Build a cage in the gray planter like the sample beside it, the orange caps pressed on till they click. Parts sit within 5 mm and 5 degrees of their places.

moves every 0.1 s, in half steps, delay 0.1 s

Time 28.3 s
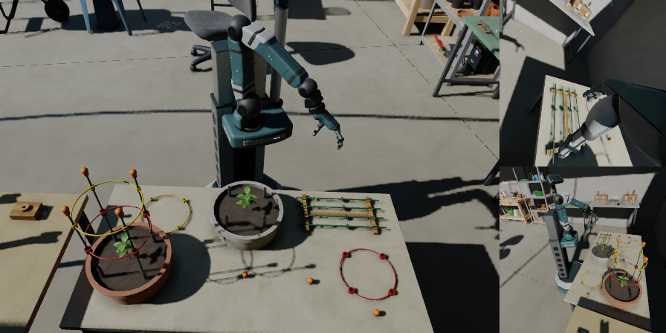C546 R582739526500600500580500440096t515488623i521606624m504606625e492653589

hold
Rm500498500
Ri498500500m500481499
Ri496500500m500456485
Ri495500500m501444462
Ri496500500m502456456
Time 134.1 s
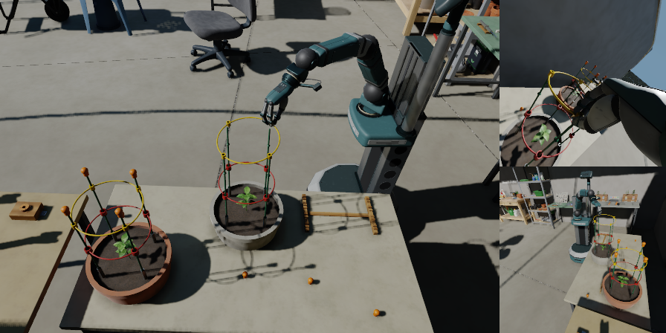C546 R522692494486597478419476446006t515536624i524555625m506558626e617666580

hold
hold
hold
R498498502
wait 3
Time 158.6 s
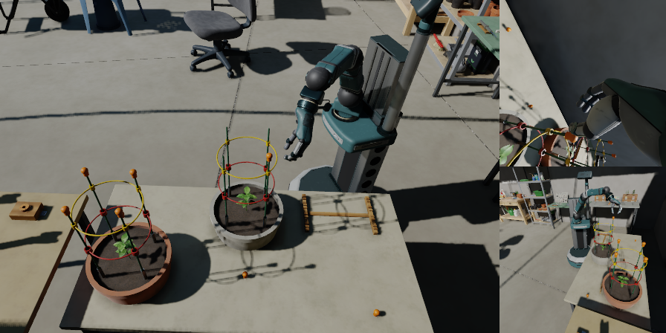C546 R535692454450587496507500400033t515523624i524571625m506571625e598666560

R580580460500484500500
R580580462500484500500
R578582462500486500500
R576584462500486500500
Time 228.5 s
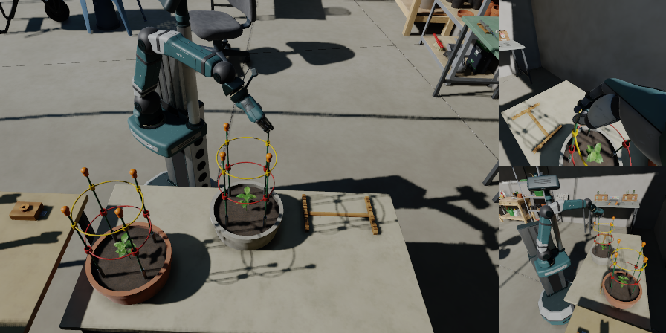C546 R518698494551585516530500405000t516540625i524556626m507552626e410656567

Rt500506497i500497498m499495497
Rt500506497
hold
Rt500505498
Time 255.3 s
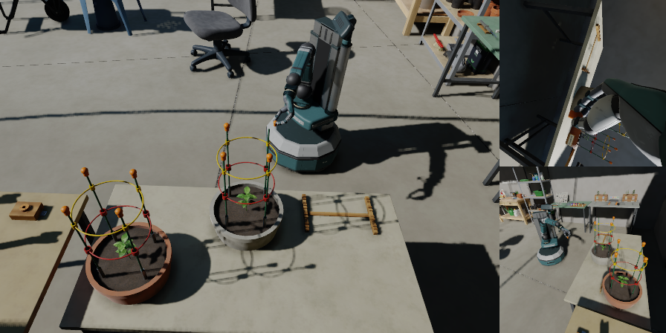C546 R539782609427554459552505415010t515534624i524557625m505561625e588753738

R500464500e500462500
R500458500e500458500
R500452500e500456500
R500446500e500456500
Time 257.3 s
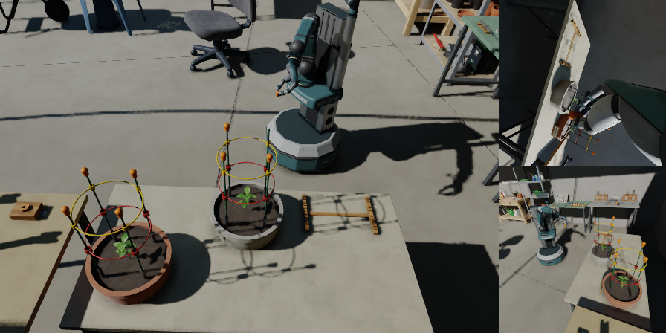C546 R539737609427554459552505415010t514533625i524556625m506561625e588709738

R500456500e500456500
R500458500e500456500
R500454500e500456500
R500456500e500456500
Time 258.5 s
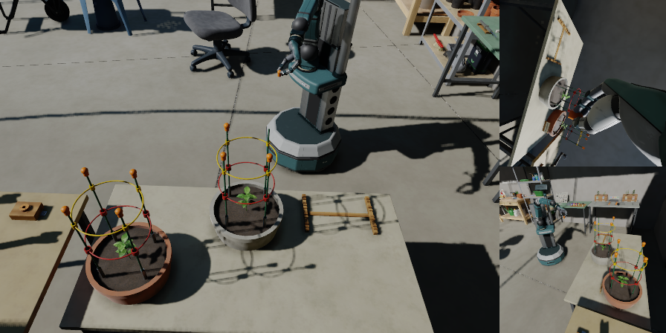C546 R539709609427554459552505415010t514533625i524556625m506561625e588682738

R498456500e500456500
R498456500e500456500
R500456500e500456500
R500456500e500456500
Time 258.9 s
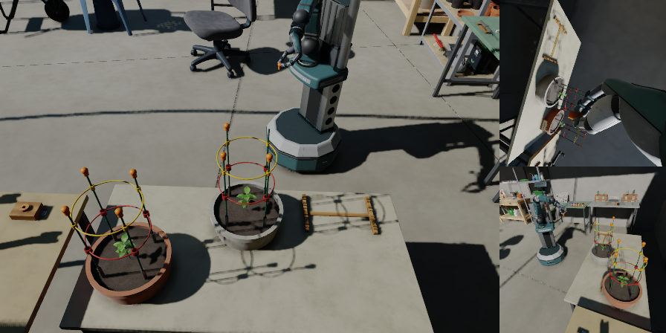C546 R539700609427554459552505415010t514533625i524556625m506561625e588673738

R500456500e500456500
R500458500e500456500
R500460500e500456500
R500462500e500456500
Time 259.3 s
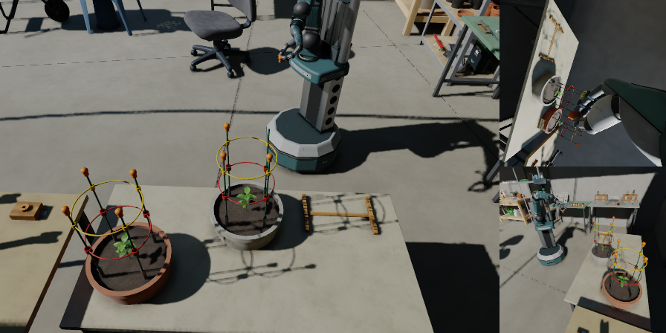C546 R539691609427554459552505415010t514533625i524556625m506561625e588664738

R500468500e500456502
R500474502e500466502
R500482502e500478500
R500490500e500490500
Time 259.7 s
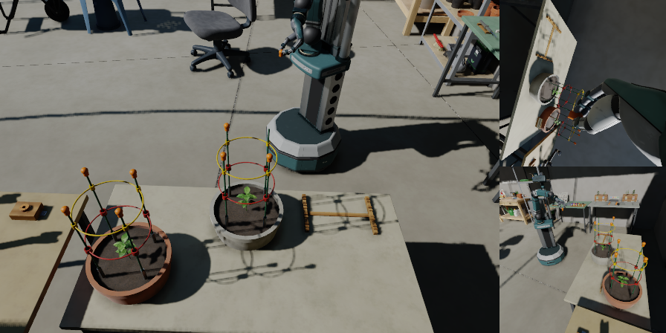C546 R539685609427554459552505415010t514533625i524556625m506561625e588656738

hold
Rt502516495
hold
hold
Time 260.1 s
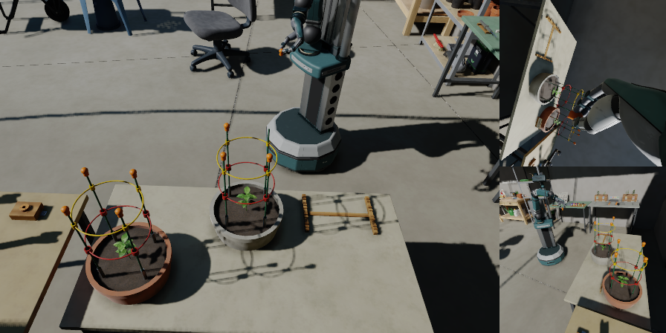C546 R539685609427554459552505415010t514533625i524556625m506561625e588654738

hold
B505500502
B512500506
B521500511
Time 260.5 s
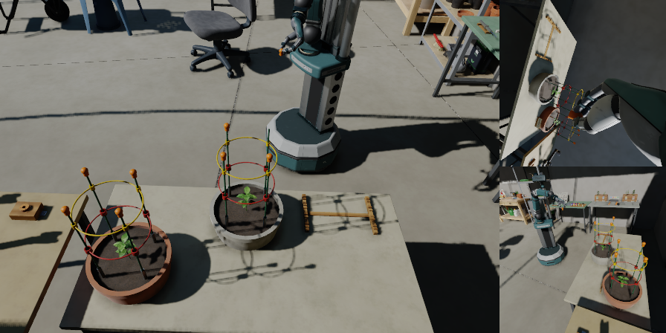C546 R539684608427554458552505415010t514533625i524556625m506561625e588654738

B529500516
B537501520
B544501524
R500500498 B551501525
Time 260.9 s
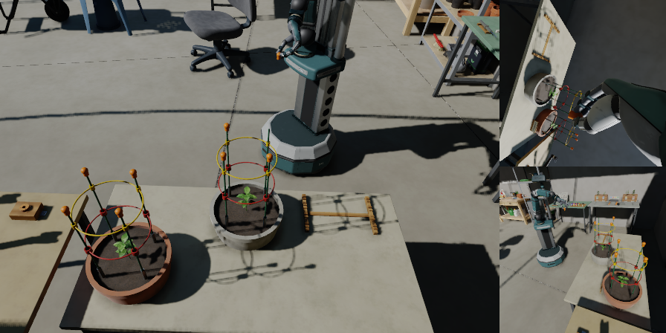C546 R535684599429554455556505417010t514533625i524556625m506561625e579654731

B556501527
B561502531
B566502534
B570502535
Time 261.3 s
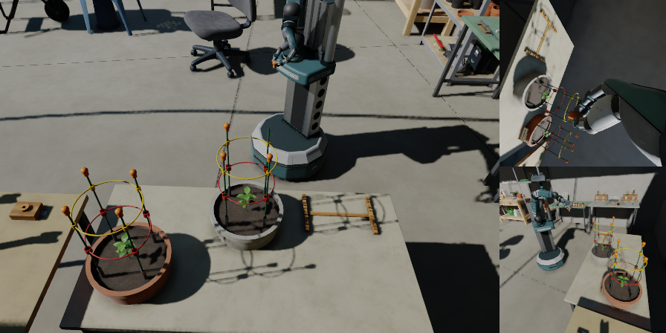C546 R530684580433554449563505422010t514533625i524556625m506561625e563654717

B573503536
B575503538
B576503538
B576503537
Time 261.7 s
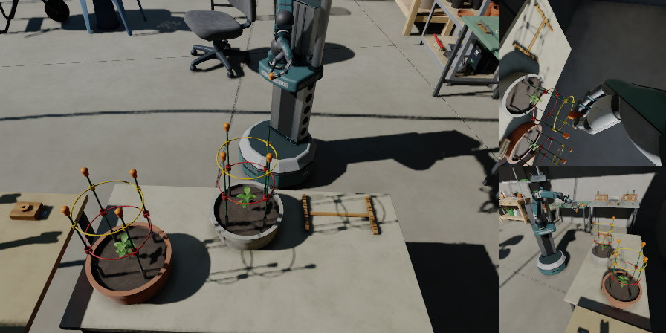C546 R525684557438554443571505429010t514533625i524556625m506561625e544654696

B575503538
B574503536
B571502534
B568502533
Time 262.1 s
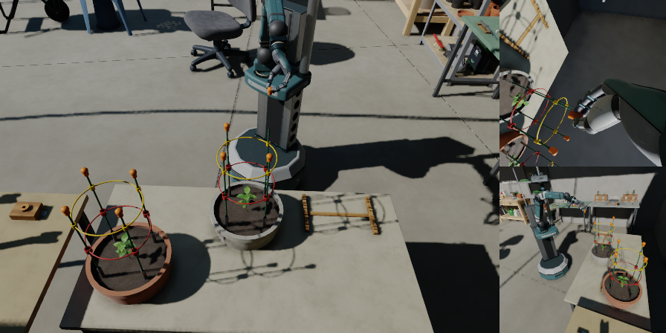C546 R523684532445554436578505437010t514533625i524556625m506561625e527654673

B564502532
R502498502 B559502531
B553502526
B546501522
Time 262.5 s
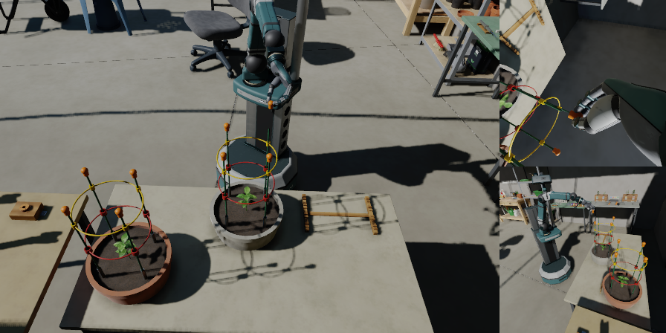C546 R523685511451554432583505445010t514533625i524556625m506561625e514654651

B540501518
R498500502 B532501515
B524501513
R500498502 B516501508
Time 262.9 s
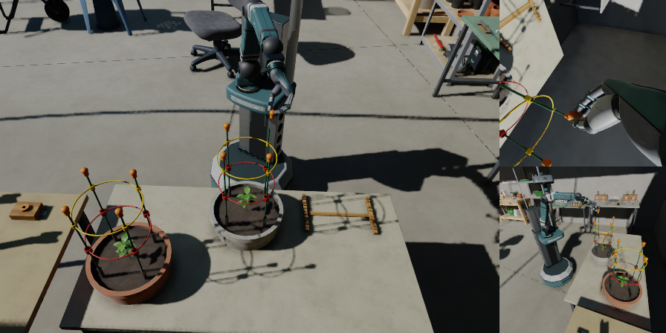C546 R523685499455554429586505449010t514533625i524556625m506561625e506654637

B508500504
hold
hold
hold
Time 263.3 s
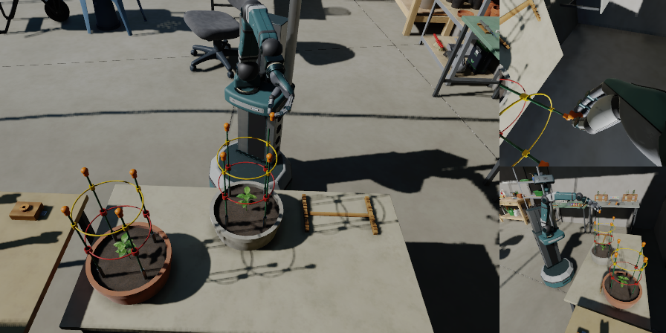C546 R523684496455554429586505450010t514533625i524556625m506561625e505654633

hold
hold
R490516503502502500500 B500500500
R480532505504504498500
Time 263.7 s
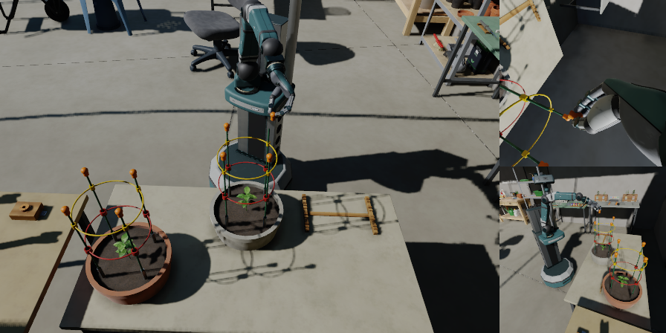C546 R524684496455554429586505450010t514533625i524556625m506561625e505654633

R482540505504504498500
R492538502
R498526500
R498512500
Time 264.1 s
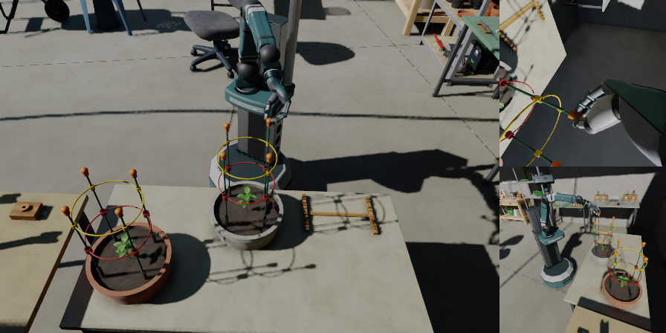C546 R521692497454556431585506448010t514533625i524556625m506561625e504654634

R498504500
hold
hold
hold
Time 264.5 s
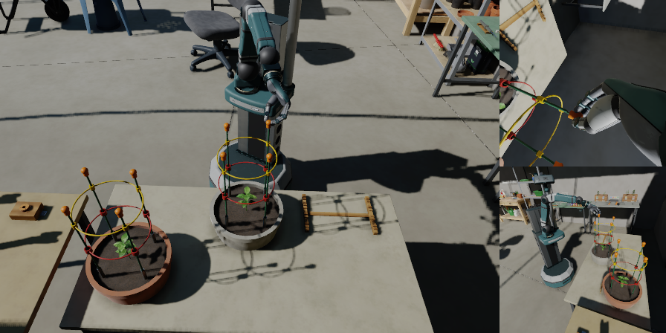C546 R521693497454556431585506448010t514533625i524556625m506561625e504654633

hold
R502504500500500498500
R506506500500502496500
R506506500
hold
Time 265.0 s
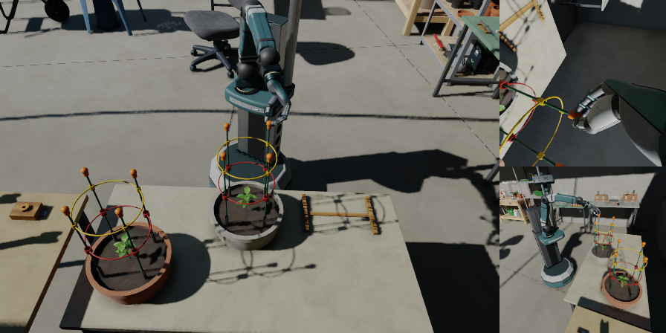C546 R521694497455557431585504447010t514533625i524556625m506561625e504654633

hold
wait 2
R500504500
R500508500
R500508500
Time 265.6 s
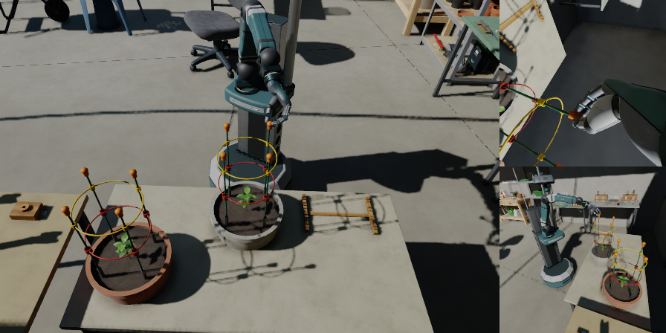C546 R521695497455557431585504447010t514533625i524556625m506561625e504654633

R500506500502500500500
R500504502
R500504500500500500500
hold
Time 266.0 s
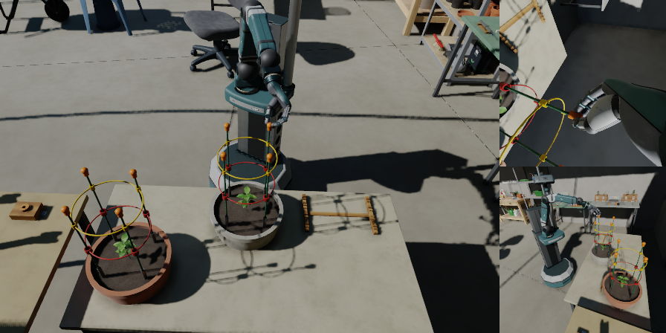C546 R521696497455557432585504447010t514533625i524556625m506561625e504654633

hold
hold
R500504502
R500510502
R500512500
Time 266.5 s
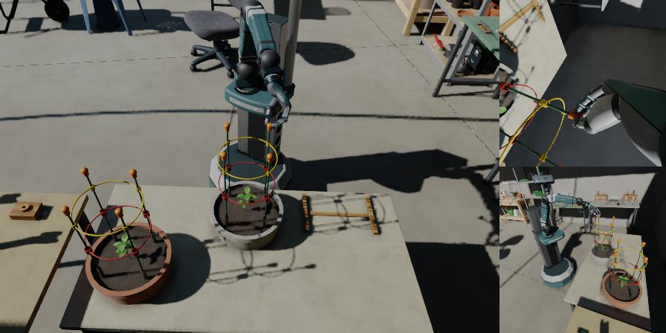C546 R521697497455557431585504447010t514533625i524556625m506561625e504654633

R500508500
R498506500
hold
hold
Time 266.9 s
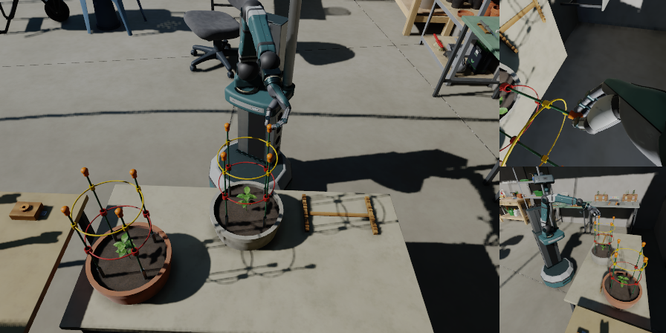C546 R521698497455557431585504447010t514533625i524556625m506560625e504654633

hold
R500496500
R500490500
R500488500
R500488500
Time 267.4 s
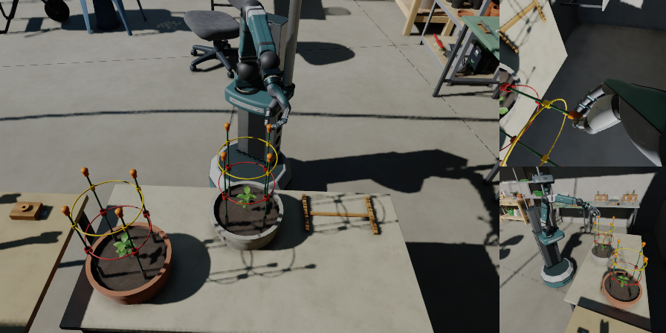C546 R521698497455557431585504447010t515533625i524556625m506560625e504655633

hold
hold
hold
R500506502
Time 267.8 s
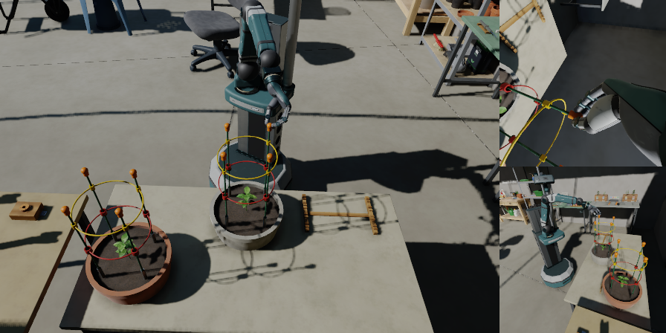C546 R521696497455557431585504447010t515533625i524556625m506560625e504654633

R500512502t501513496i499496499m500493497
R500510500t500504499i500499500m500497499
Rt500499500i500501500m500501500
Rt500497500i500503500m500503500
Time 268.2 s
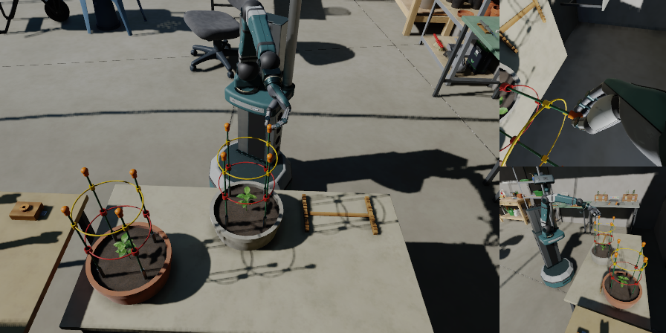C546 R521698497455557431585504447011t515533625i524557626m506561625e504654633

Rt500495500i500505500m500505500
Rt500489499i500512500m500512500
Rt500491500i500512500
Rt500495500i500508500m501504500
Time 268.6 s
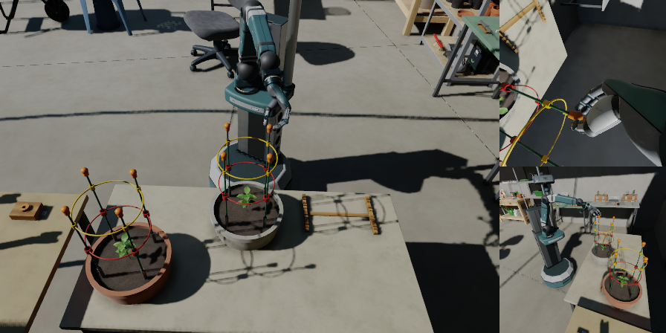C546 R521698497455557431585504447027t515525625i524565626m506569625e504655633

Rt500499500
hold
hold
Rt500501500
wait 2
R509486516500498500500
R520474533500496500500
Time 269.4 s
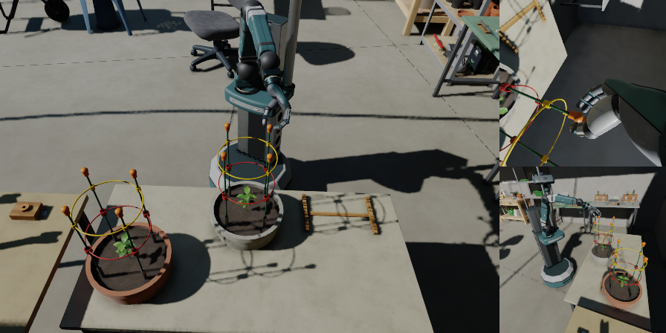C546 R521698497455557431585504447032t515523625i524570626m507571625e504655633

R526464543500494500500
R526464545500494500500t500495500i500505500m500505500
R523458551500494500500t500488500i500512500m500511500
R517446563500494500500
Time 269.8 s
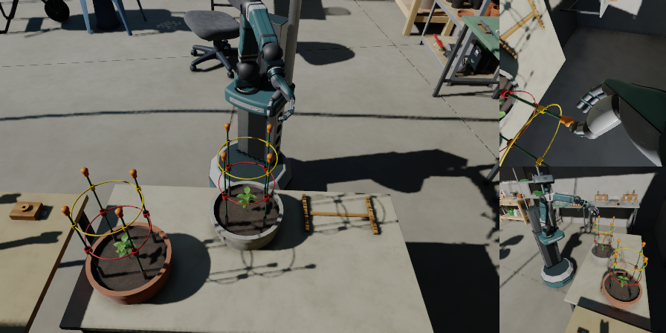C546 R526692504457557430587504451033t515523625i524571626m507571625e504653640

R498440568
R479440565502502500500
R473446560
R477454551
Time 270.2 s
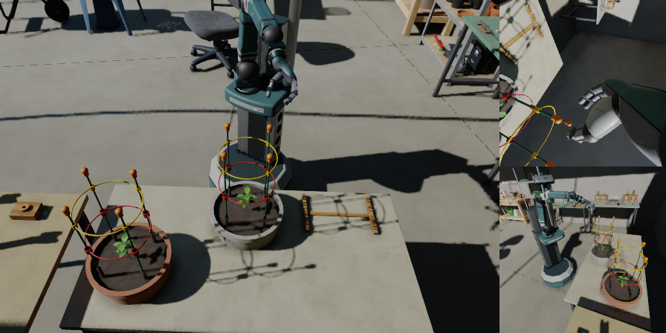C546 R526681517459557429588504453055t515512625i524582626m507581625e501651652

R486472531500502500500
R493488510
hold
R498500500
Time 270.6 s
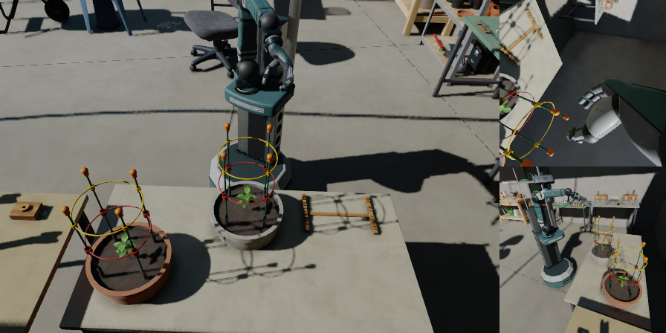C546 R523674524458557429587504452055t515512625i524582626m507582625e500651659

hold
hold
hold
hold
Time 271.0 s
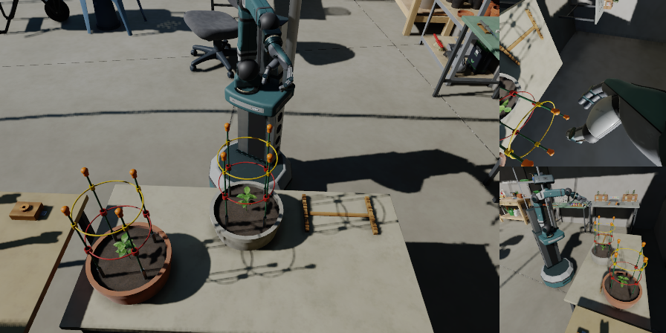C546 R523674525458557429587504452055t515512625i524582626m507582625e500651659

hold
hold
hold
hold
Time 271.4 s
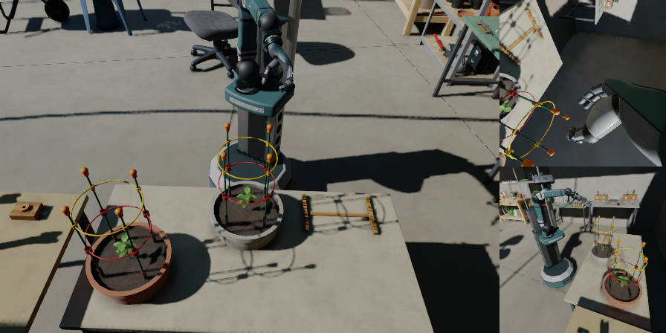C546 R523674524458557429587504452055t515512625i524582626m507582625e500651659

hold
hold
hold
hold
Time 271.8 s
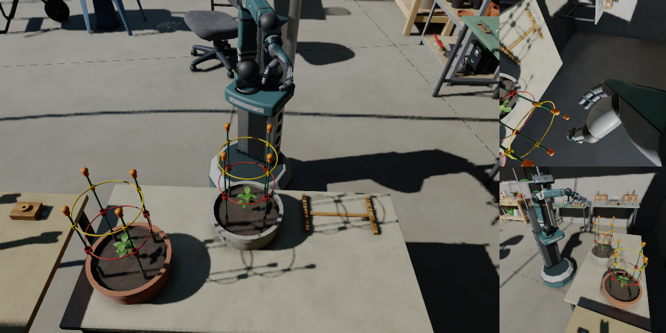C546 R523674524458557429587504452055t515512625i524582626m507582625e500651659

done
